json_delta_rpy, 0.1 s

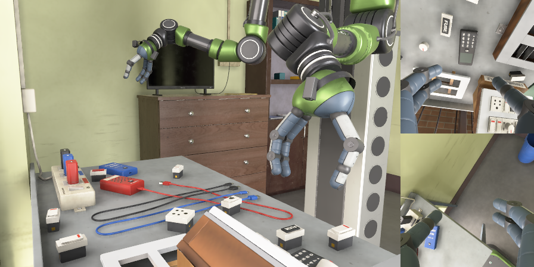R 507 -487 1030, 43 -26 -86, -73 -66 -16, 75, tips 0 -47 146, 12 46 146, -12 45 146. L 462 429 874, 29 10 -95, -25 97 3, 75, tips 0 46 145, 12 -45 147, -12 -46 147. Base. Camera 796 774 1003, -41 -90 -16, -91 42 0

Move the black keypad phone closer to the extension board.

{"left": {"position": {"x": 1.3, "y": 0.5, "z": -13.7}, "rotation": {"roll": -0.4, "pitch": 0.6, "yaw": 0.1}, "grip": 0.47, "thumb": {"thumb_x": 0.0, "thumb_y": -3.0, "thumb_z": -1.0}, "index": {"index_x": 0.0, "index_y": 3.1, "index_z": -0.5}, "middle": {"middle_x": 0.0, "middle_y": 2.4, "middle_z": -0.5}}}
